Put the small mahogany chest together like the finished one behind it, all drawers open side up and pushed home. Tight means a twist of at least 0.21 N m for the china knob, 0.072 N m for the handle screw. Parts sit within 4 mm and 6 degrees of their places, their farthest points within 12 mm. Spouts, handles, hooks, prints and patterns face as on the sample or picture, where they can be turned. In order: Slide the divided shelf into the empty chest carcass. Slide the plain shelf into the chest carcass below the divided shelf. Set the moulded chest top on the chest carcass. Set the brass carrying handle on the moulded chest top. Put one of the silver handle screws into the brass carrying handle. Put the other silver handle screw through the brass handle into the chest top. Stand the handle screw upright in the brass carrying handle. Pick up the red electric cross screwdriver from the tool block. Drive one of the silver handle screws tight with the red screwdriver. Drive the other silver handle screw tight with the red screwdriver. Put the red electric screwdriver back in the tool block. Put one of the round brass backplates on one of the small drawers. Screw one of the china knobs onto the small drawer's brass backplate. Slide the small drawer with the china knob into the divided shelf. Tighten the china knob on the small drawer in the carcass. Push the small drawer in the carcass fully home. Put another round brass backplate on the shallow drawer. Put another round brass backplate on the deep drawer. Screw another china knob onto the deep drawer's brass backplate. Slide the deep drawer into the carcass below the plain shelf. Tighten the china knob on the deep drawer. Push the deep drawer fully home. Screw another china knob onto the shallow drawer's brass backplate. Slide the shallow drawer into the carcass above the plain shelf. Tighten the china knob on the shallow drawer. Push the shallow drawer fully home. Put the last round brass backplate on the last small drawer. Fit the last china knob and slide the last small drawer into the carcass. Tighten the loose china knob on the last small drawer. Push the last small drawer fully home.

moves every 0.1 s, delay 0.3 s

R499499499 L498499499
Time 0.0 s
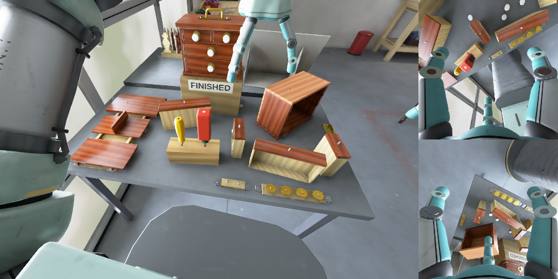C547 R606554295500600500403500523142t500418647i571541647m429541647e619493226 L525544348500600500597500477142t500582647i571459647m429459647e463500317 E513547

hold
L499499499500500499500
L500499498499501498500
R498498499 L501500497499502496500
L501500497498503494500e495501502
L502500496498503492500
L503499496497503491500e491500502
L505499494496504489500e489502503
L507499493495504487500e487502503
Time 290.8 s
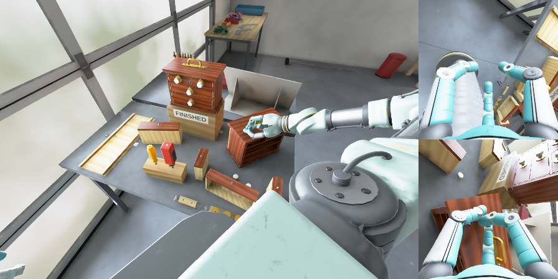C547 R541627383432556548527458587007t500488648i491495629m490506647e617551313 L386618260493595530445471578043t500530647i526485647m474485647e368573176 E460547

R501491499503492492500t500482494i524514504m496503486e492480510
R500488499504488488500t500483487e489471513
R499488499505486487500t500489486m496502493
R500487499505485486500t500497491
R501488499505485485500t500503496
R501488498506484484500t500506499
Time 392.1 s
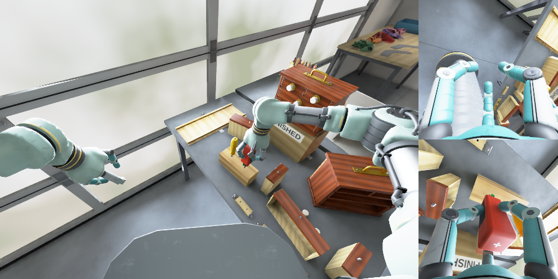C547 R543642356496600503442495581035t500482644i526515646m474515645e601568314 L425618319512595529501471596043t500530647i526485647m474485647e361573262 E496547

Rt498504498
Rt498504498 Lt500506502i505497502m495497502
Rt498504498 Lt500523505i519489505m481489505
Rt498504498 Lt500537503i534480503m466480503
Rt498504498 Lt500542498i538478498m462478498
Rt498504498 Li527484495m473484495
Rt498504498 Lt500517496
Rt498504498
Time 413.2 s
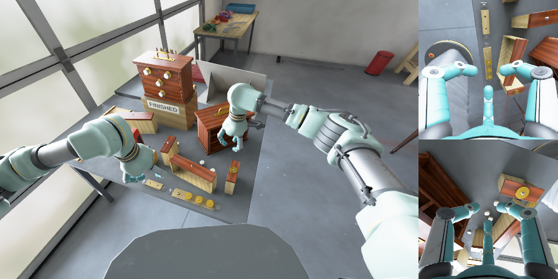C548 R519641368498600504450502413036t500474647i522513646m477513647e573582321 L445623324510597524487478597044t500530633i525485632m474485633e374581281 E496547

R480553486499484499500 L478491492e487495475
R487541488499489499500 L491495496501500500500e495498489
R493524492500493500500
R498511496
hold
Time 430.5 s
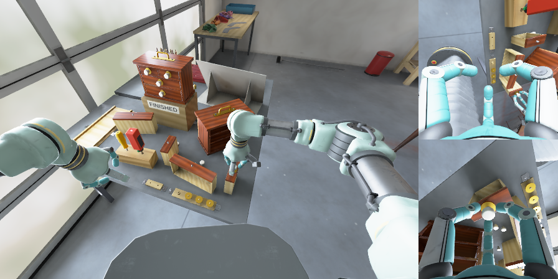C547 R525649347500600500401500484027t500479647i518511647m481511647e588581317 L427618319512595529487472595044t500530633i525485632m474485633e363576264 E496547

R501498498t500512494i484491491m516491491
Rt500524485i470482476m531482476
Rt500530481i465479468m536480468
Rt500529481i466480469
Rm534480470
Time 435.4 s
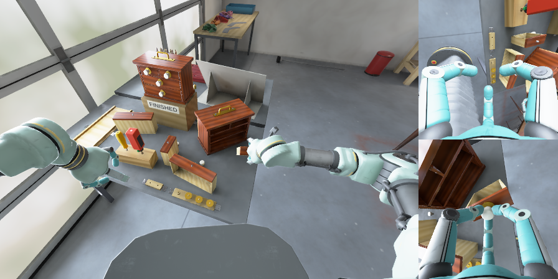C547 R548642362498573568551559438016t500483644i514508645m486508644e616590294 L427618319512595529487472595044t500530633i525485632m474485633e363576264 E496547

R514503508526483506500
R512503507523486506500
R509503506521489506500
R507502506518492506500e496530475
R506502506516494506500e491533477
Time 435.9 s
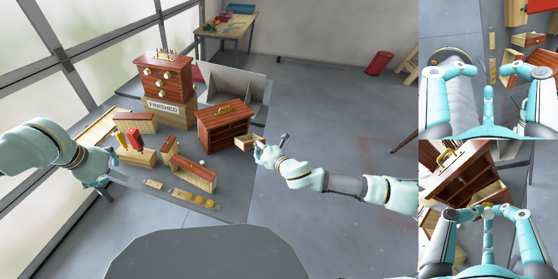C547 R554643368469537588559580486016t500483644i514508645m486508644e625593278 L427618320512595529487472595044t500530633i525485632m474485633e363576264 E496547

R506502506516495506500e489531482
R507502506516495506500e487526489
R505503507517496506500e485523497
R503502505514496505500e486517502
hold
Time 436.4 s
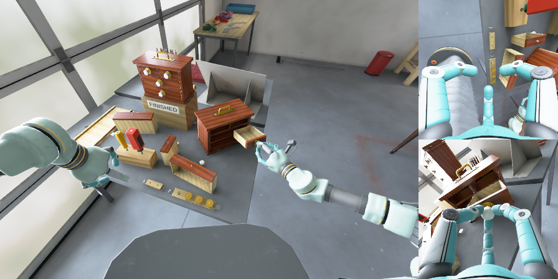C547 R556643371459515590552585509016t500483644i514508645m486508644e622605270 L427618320512595529487472595044t500530633i525485632m474485633e363576264 E496547

Ri467479469m533479470
hold
R499498498501500501500
hold
hold
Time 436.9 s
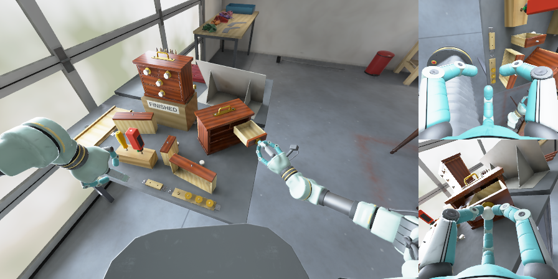C547 R557644372455500589547585523016t500483644i514508644m486508644e619609269 L427618320512595529487472595044t500530633i525485632m474485633e363576264 E496547

R500498499
hold
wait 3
R499497499
hold
hold
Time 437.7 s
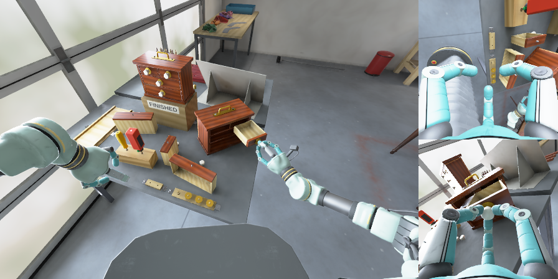C547 R557644372455500589546585524016t500483644i514508644m486508644e619609269 L427618320512595529487472595044t500530633i525485632m474485633e363576264 E496547

hold
R499501501503500501500
R497503504505500502500
R495503508
R493500511
R494498511
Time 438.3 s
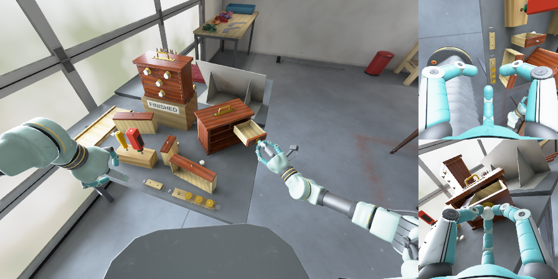C547 R557645373455497589546585525016t500483644i514508644m486508644e618610270 L427618320512595529487472595044t500530633i525485632m474485633e363576264 E496547

R494498510
R496499508
R496498507
R496498506
R497498506
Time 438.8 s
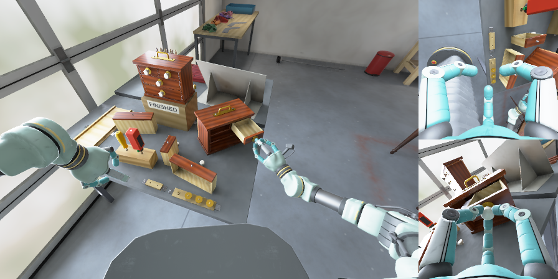C547 R555645378455495589545585527016t500483644i514508644m486508644e614612274 L427618320512595529487472595044t500530633i525485632m474485633e363576264 E496547

hold
hold
hold
hold
R495498508
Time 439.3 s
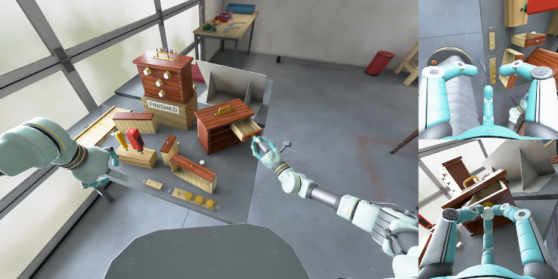C547 R553645380455495589545585527016t500483644i514508644m486508644e613613276 L427618319512595529487472595044t500530633i525485632m474485633e363576264 E496547

R490498517
R486498525
R485499527
R485498528
R486498527
R487498526
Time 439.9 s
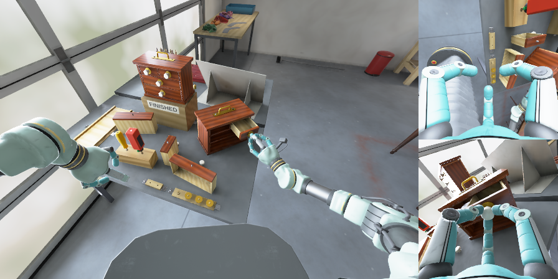C547 R549645388455495589545585527016t500483644i514508644m486508644e608614281 L427618320512595529487472595044t500530633i525485632m474485633e363576264 E496547

R488498524
R491497517
hold
hold
hold
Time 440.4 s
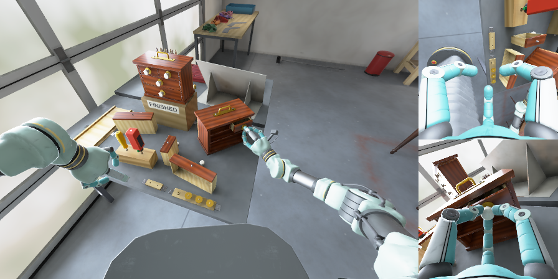C547 R544645398455495589545585527016t500483644i514508644m486508644e599614290 L427618319512595529487472595044t500530633i525485632m474485633e363576264 E496547

hold
hold
R500498499491499519500
R500498499482498539500
R500498499474497554500
R500499499471496558500
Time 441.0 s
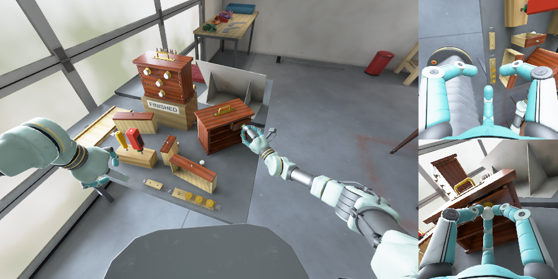C547 R544645399455495589542587526016t500483644i514508644m486508644e598613291 L427618319512595529487472595044t500530633i525485632m474485633e363576264 E496547

R500498499470496559500
R501498499470496559500
R501498498470497559500
R500498498470497559500
R500498498470496559500
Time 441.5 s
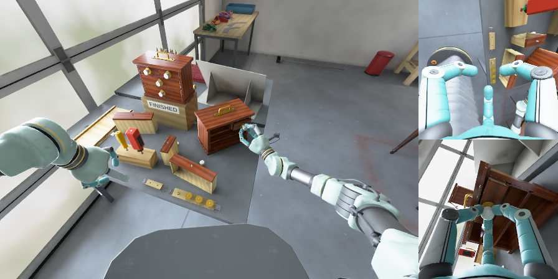C547 R544645399455495589456588483016t500483645i514508644m486508644e599612292 L427618319512595529487472595044t500530633i525485632m474485633e363576264 E496547

R500498499471496560500
R500498499471496559500t500528482i467479471m533479471
R500498499470497559500
R500498499470496559500
R500498499470496560500
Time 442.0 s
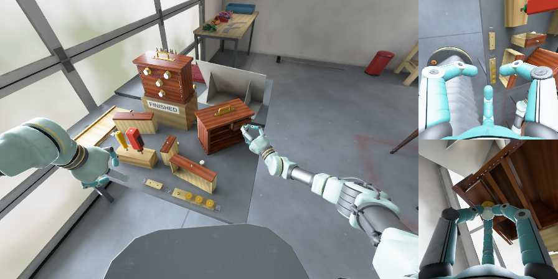C547 R544645399455495589411513456016t500483645i514508644m486508644e599611293 L427618319512595529487472595044t500530633i525485632m474485633e363576264 E496547

R500498499470496560500
R500498499470496559500
R500498499470496559500
R499498498472497556500
R499498498480498541500
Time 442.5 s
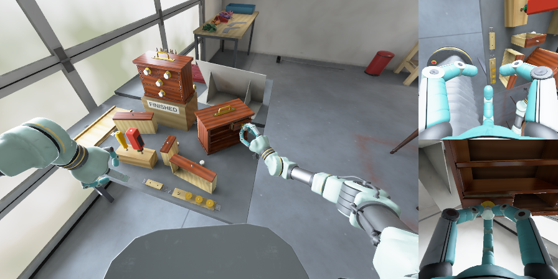C547 R544645399455495589442426466016t500483644i514508644m486508645e599610294 L427618319512595529487472595044t500530633i525485632m474485633e363576264 E496547

hold
hold
hold
hold
hold
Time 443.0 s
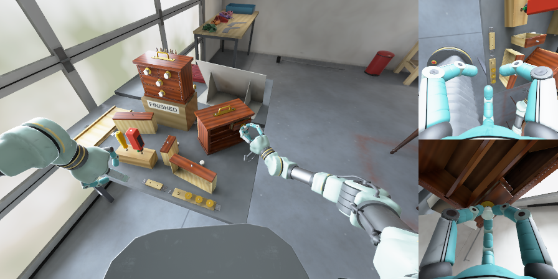C547 R544645399455495589481403485016t500483644i514508644m486508645e599610294 L427618319512595529487472595044t500530633i525485632m474485633e363576264 E496547

Rt500522487i474483479m526483479
Rt500508497i490493495m510493495
Rt500499500i501500500m499500500
Rt500498500i501501500m499501500
Ri501501499m499501499
hold
R501499499499500500500
R501498499497501499500
R500498498497501495500
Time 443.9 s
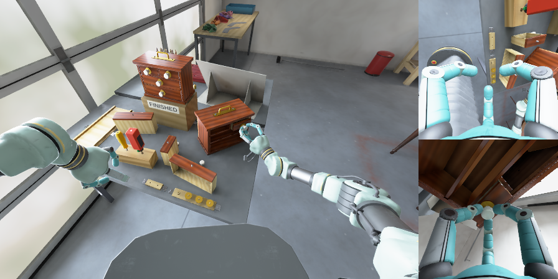C547 R544645399455495589481403485022t500480645i516509645m483510645e599610294 L427618319512595529487472595044t500530633i525485632m474485633e363576264 E496547

R500497498505501479500
R500498498516501461500
R500498498525500447500
R500499498529500442500
R500498499530500440500t500501500e498498503
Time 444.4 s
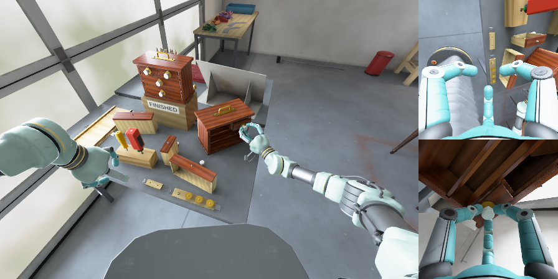C547 R544645399456500590456413478023t500480645i516510644m483510645e601609293 L427618319512595529487472595044t500530633i525485632m474485633e363576264 E496547

R500498499530500440500
R500498499530500440500
R500499498530500440500
R500499499530500440500i500499500
R500498499530500440500
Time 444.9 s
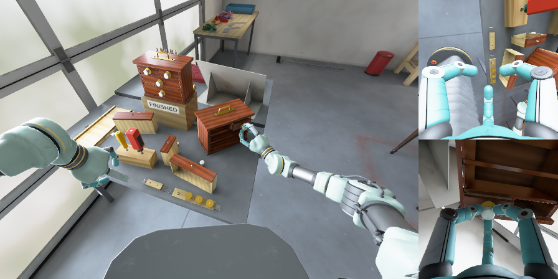C547 R544645399456500590412481456022t500481645i516510644m483509645e601609293 L427618319512595529487472595044t500530633i525485632m474485633e363576264 E496547

R500498499530500440500e498498504
R500498498530500440500
R500498498530501440500t500501499
R500498498530500440500
R500498499530500440500
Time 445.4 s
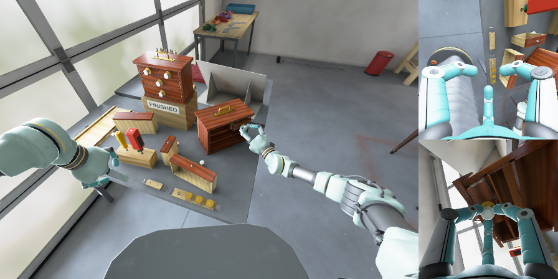C547 R544645399455500590443577472022t500481645i516509645m483509645e601609293 L427618319512595529487472595044t500530633i525485632m474485633e363576264 E496547

R500499499529500440500
R501499499530500440500e498497504
R500499499530500441500i499500500
R501498499530500440500
R500498499530500440500
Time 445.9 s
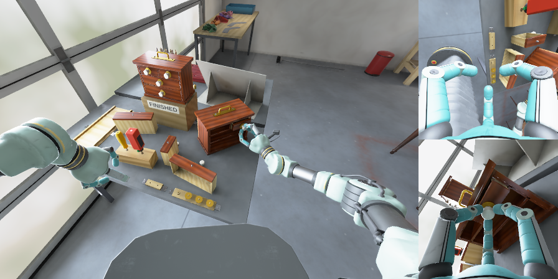C547 R544645399456500590524596512022t500481644i516509645m483509645e601609293 L427618319512595529487472595044t500530633i525485632m474485633e363576264 E496547

R500498499530500440500
R500498498530500440500i500499500
R500498499530500440500
R500498499528500443500e499496504
R500499499520500459500
